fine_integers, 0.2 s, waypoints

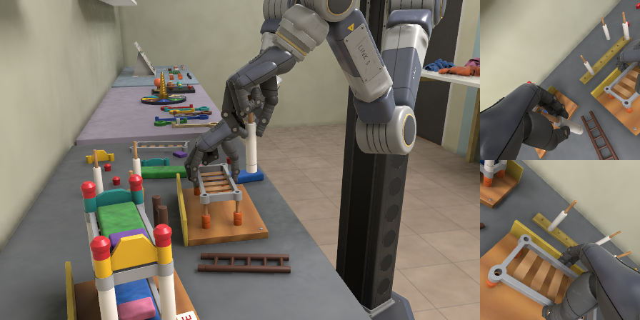R 468 9 88, -2 0 -100, 91 -40 -1, 71, tips 15 4 124, 23 90 125, 6 90 125, -10 43 55, -22 42 51. L 524 220 255, 0 1 -100, -81 58 0, 9, tips 15 -35 124, 23 -58 125, 7 -60 125, -10 -43 56, -22 -42 50. Base. Camera 929 761 426, -55 -78 -32, -82 58 -1
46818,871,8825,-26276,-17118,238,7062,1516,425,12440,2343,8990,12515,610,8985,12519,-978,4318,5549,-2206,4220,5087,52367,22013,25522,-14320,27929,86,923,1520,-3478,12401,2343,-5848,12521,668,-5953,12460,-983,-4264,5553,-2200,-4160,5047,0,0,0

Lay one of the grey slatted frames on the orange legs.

46809,928,7966,-26271,-17123,231,5619,1596,2729,12329,2278,7845,12522,660,7846,12410,-996,4255,5608,-2144,4146,5161,52357,22005,25533,-14319,27929,84,0,1620,-5378,11701,2143,-4748,12121,603,-5058,12062,-1001,-4202,5602,-2166,-4161,5049,6,1,0
